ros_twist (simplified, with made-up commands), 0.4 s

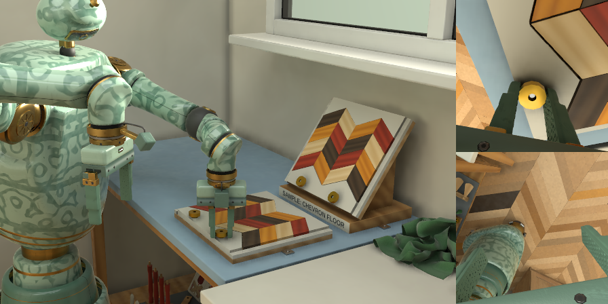R 417 -383 215, 0 0 -100, 0 -100 0, 110. L 525 -68 42, -1 0 -100, 95 31 -1, 28. Base. Camera 926 -1315 628, -28 92 -29, 96 29 0

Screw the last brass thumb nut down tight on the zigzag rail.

right_twist: {linear: {x: 0.000, y: 0.000, z: 0.000}, angular: {x: 0.00, y: 0.00, z: 0.00}}
right_gripper: {position: 0.110}
left_twist: {linear: {x: 0.001, y: 0.000, z: -0.001}, angular: {x: -0.01, y: 0.02, z: -2.08}}
left_gripper: {position: 0.019}
cmd_vel: {linear: {x: 0.000, y: 0.000}, angular: {z: 0.000}}
